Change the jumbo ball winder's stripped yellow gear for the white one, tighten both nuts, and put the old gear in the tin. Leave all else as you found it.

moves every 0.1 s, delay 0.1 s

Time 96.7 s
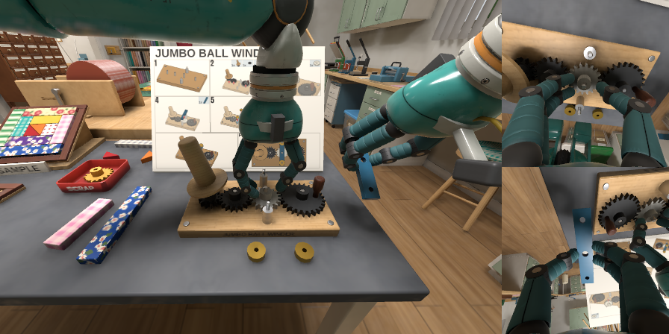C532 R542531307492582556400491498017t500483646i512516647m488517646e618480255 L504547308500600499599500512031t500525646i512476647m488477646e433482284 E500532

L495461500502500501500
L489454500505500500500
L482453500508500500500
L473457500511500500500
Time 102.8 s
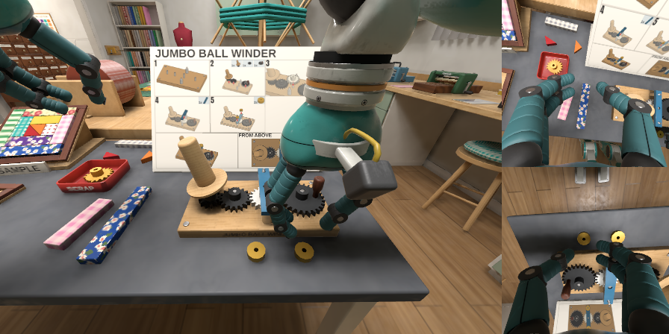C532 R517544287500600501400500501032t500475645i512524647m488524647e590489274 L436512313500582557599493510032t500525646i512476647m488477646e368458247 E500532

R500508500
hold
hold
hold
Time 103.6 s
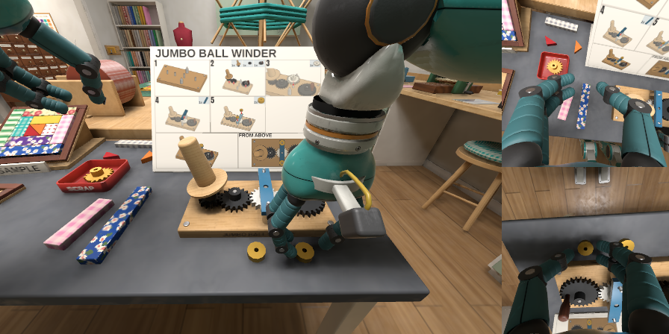C532 R517552286500600501400500501032t500475645i512524647m488524647e590493272 L436512313500582557599493510032t500525646i512476647m488477646e368458247 E500532

R500510500t500504500i500494499m500495500
R499507500t500504500i500494500m500495500
R499504500t500504500i500495500m500495500
Rt500504500i500495500m500495500
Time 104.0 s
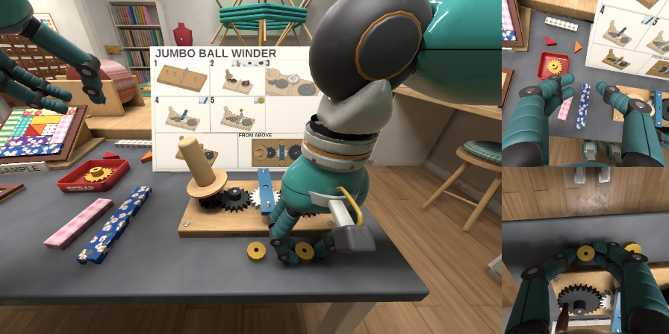C532 R517556286500600501400500501023t500479645i512518647m488519647e590495272 L436512313500582557599493510032t500525646i512476647m488477646e368458247 E500532

Rt500504500i500495500m500495500
Rt500501500i500499500m500499500
Rt500504499i500497499m500497499
Rt500508496i500494497m500494497
R500499500t500511496i500492497m500492497
R500496500500499500500
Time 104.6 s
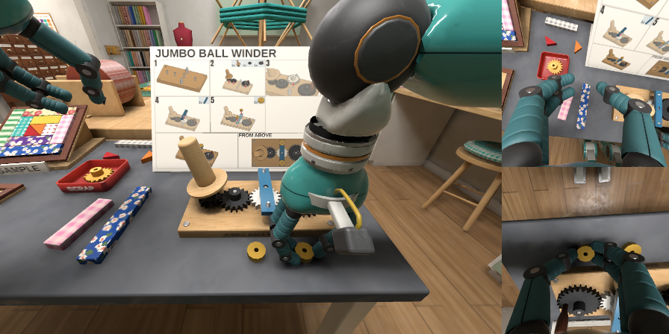C532 R517556286500600501400500501018t500481645i512516647m488516647e590496271 L436512313500582557599493510032t500525646i512476647m488477646e368458247 E500532

R500492500500496500500i500492497m500492497
R500487501501488500500
R500483502502479500500
R499476506504466500500
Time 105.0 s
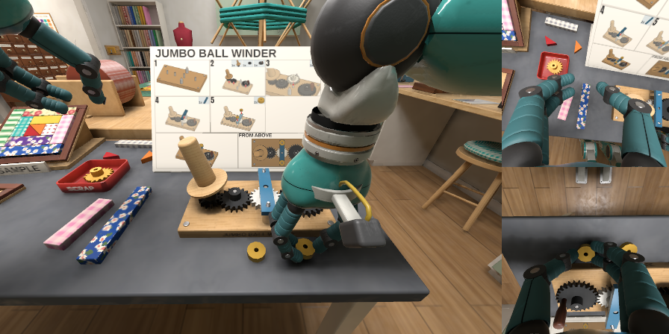C532 R517553286500600501400500493017t500482645i512515646m488515646e590493272 L436512313500582557599493510032t500525646i512476647m488477646e368458247 E500532

R497471511506456501500
R494471518506450500500
R491474524506446498500
R488480530505445497500
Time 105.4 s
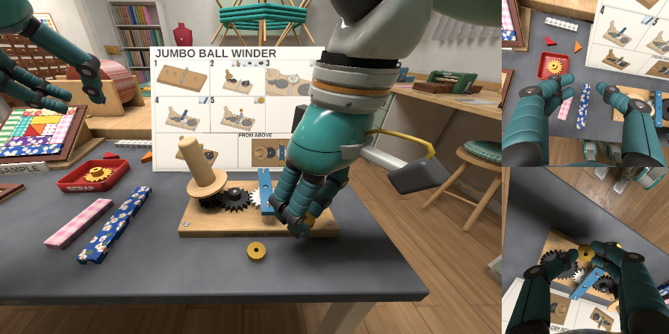C532 R516541291497600508422502437017t500482645i512515646m488515646e591483275 L436512313500582557599493510032t500525646i512476647m488477646e368458247 E500532

R487487534504445496500
R487493536501446495500
R487497536499447494500
R487501535497448494500
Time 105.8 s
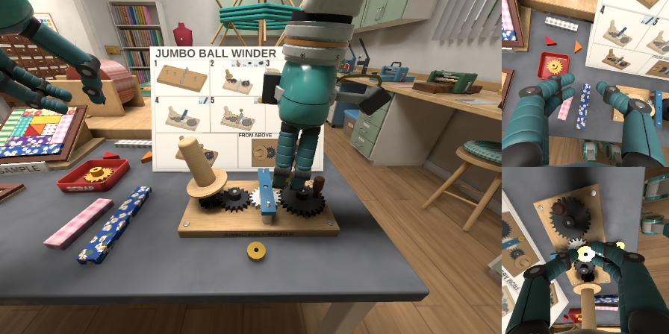C532 R511535305496600509491508401017t500482645i512515646m488515646e584475280 L436512313500582557599494510032t500525646i512476647m488477646e368458247 E500532

R488504533496450495500
R491506527497459496500
R493507519498470498500
R496507511500481499500
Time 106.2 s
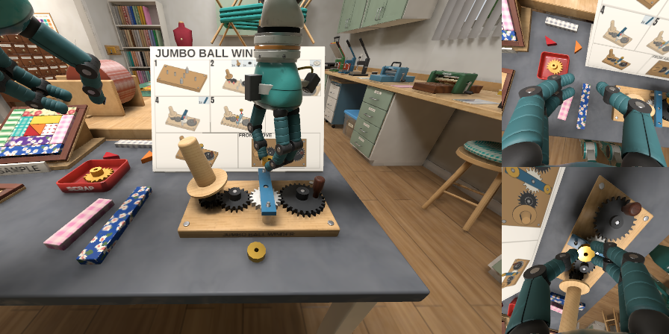C532 R506536319500600501558501418017t500482645i512515646m488515646e572474284 L436512313500582557599494510032t500525646i512476647m488477646e368458247 E500532

R499507505500490500500
R500505502500496500500
hold
R500500500501500500500
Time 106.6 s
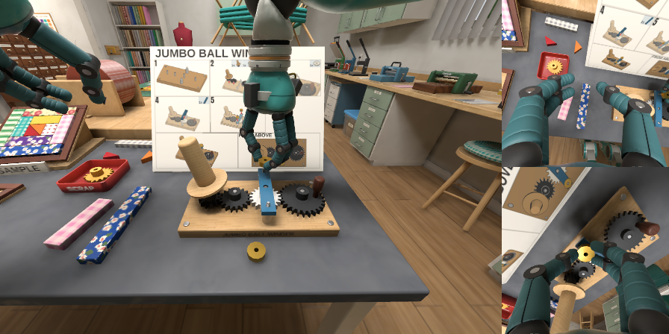C532 R505539322500600500572500431017t500482645i512515646m488515646e568475284 L436512313500582557599494510032t500525646i512476647m488477646e368458247 E500532

hold
hold
R500500500500499500500
R499502500500494500500
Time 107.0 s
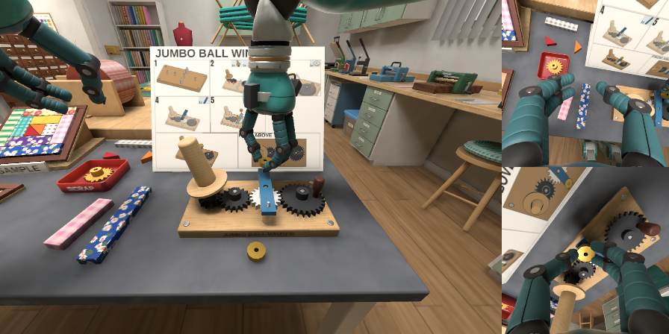C532 R505539322500600501572500431017t500482645i512515646m488515646e568475284 L436512313500582557599493510032t500525646i512476647m488477646e368458247 E500532

R498504499500489500500
R498505499499491500500
R499504500
R500504500500499500500
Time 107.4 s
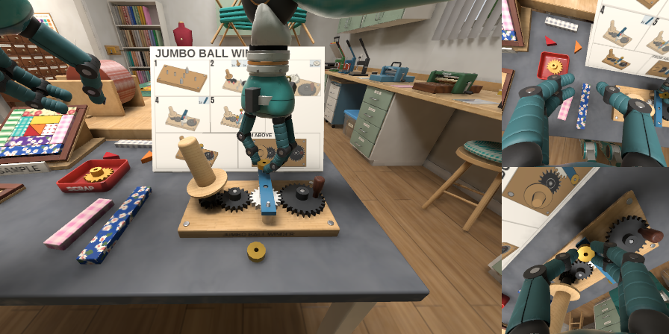C532 R504540322500600500579500439017t500482645i512515646m488515646e568476284 L436512313500582557599493510032t500525646i512476647m488477646e368458247 E500532

R500504500
hold
hold
R499502500500504501500
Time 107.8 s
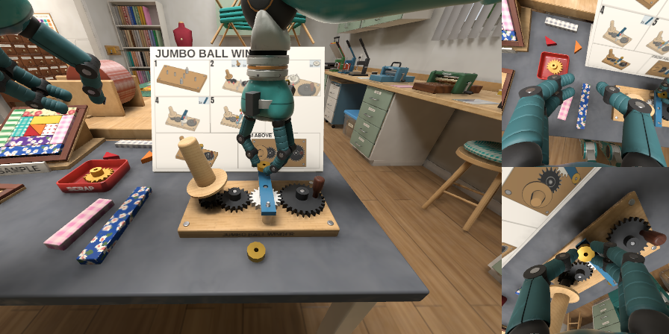C532 R504541322500600500580500440016t500482645i512515646m488515646e567476284 L436512313500582557599493510032t500525646i512476647m488477646e368458247 E500532

R500502500500525501500
R500502500500547500500e500502500
R500502500500559500500
R500502500500561500500
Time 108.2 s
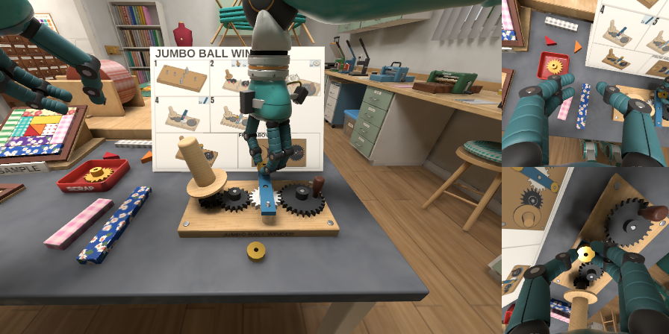C532 R504541322500600501545500411016t500482645i512515646m488515646e568477284 L436512313500582557599494510032t500525646i512476647m488477646e368458247 E500532

R500502500500561500500
R501502500499561500500e500503500
R501502500499562500500
R501502500500562500500
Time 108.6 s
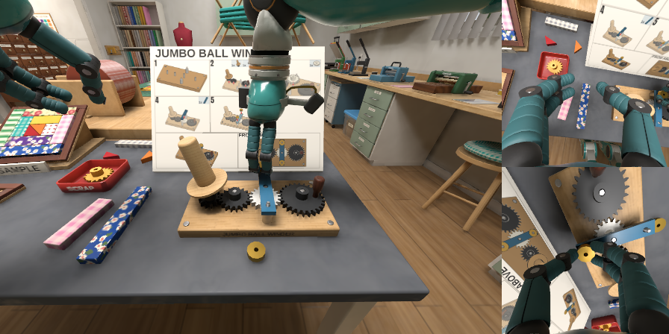C532 R505541322500600500459500409016t500482645i512515646m488515646e568478284 L436512313500582557599493510032t500525646i512476647m488477646e368458248 E500532

R501502499500562499500
R501502499500562500500e500504499
R501502499500561500500
R501502499500562500500
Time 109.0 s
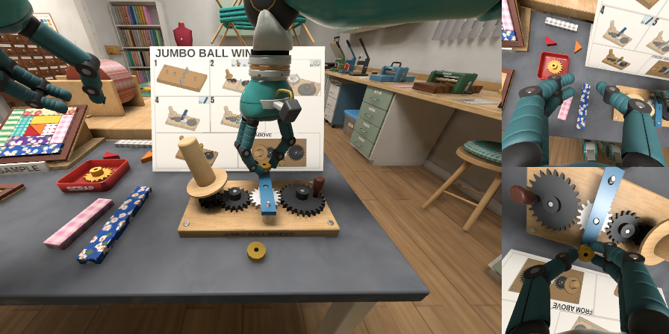C532 R505541322500600501403500475016t500482645i512515646m488515646e568480283 L436512313500582557599493510032t500525646i512476647m488477646e368458247 E500532

R500502499499562500500
R500502499499561500500
R500501499500562500500e500505500
R500501498500562500500
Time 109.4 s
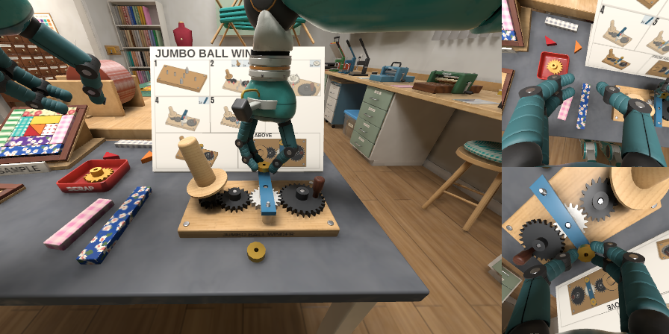C532 R505542321500600500420499560016t500482645i512515646m488515646e568483283 L436512313500582557599493510032t500525646i512476647m488477646e368458247 E500532

R500501499500562500500
R499501499499562500500
R499501499499561500500e497507498
R499501499500561500500
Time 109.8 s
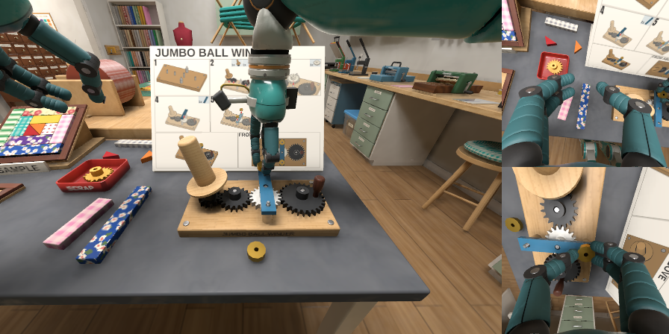C532 R505541321500600500498500600016t500482645i512515646m488515646e568486282 L436512313500582557599493510032t500525646i512476647m488477646e368458247 E500532

R499501499500561500500
R499501499500561500500e497508498
R499501500499561500500
R499501500499561500500t500507497i500494498m500494498
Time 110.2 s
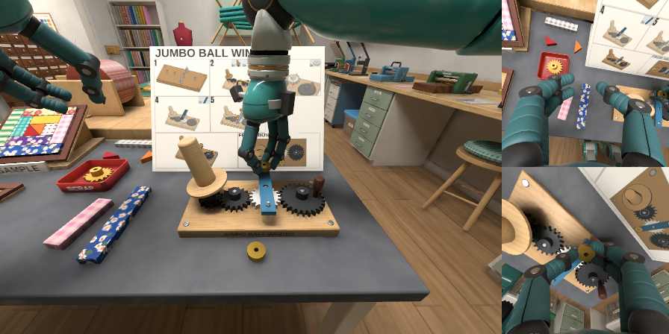C532 R504542321500600501577499564016t500482645i512515646m488515646e567489281 L436512313500582557599494510032t500525646i512476647m488477646e368458247 E500532

R499501500500561500500t500503499i500498499m500498499
R499500500500557500500t500499500i500501500m500501500e497508498
R499500500500536500500t500498500i500502500m500502500
Rt500496500i500503500m500503500
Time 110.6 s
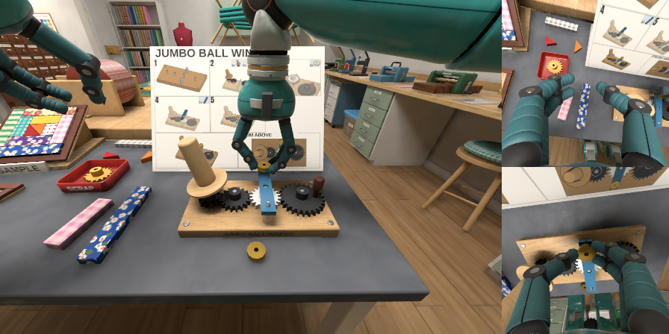C532 R504542322500600500599500486019t500481645i512517646m488517646e565493280 L436512313500582557599493510032t500525646i512476647m488477646e368458247 E500532

R499501500500502500500
Rt500499500i500502500
R500500500500496500500
R501500499500475500500
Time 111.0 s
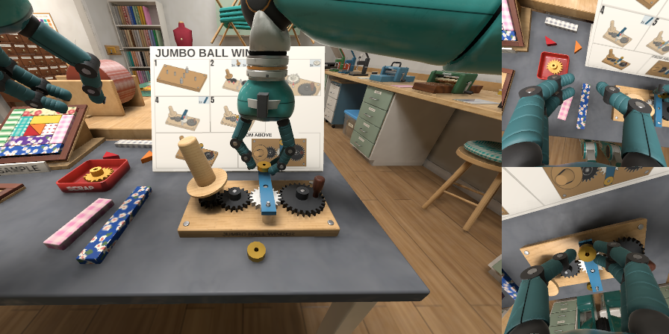C532 R504542322500600500598500482025t500478645i512520646m488520646e565493280 L436512313500582557599493510032t500525646i512476647m488477646e368458247 E500532

R501500499500453500500
R500500499500442500500i500501500m500501500
R500500500500440500500t500499500m500502500
R500500500500441500500e504489503
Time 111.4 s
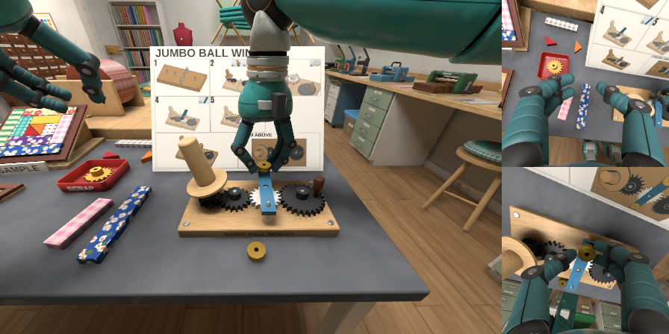C532 R504542321500600500588500548025t500479645i512521646m488520646e566491281 L436512313500582557599493510032t500525646i512476647m488477646e368458247 E500532

R501500500500441500500i500501500
R501500499500440501500
R501500499500440501500
R501500500500440500500
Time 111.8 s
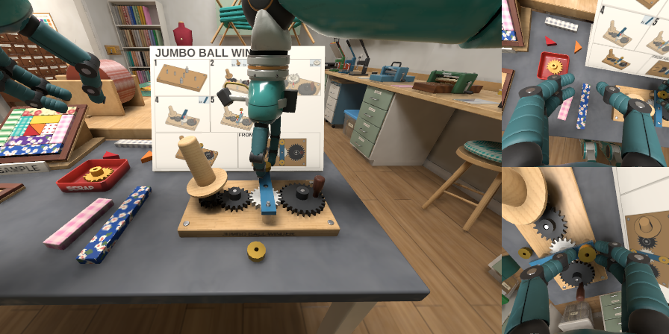C532 R504542321500600500519500598027t500478645i512522646m488522646e567487282 L436512313500582557599493510032t500525646i512476647m488477646e368458247 E500532

R501500501500441500500e501490502
R501500501500440500500
R501500501500440500500
R500501500500441500500
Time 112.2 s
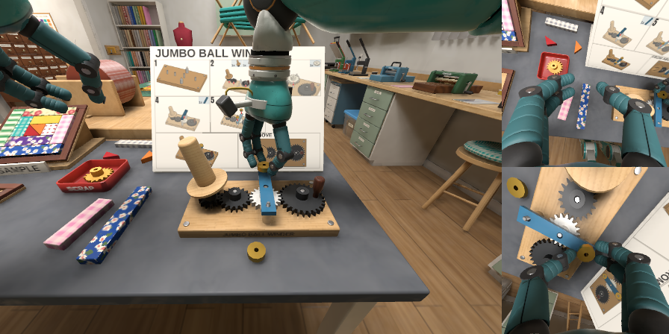C532 R505542321500600500436500577027t500478645i512522647m488522646e568484283 L436512313500582557599493510032t500525646i512476647m488477646e368458247 E500532

R500500501500440500500
R500499500500440500500
R501500500500440500500
R500500501500440500500e501492502
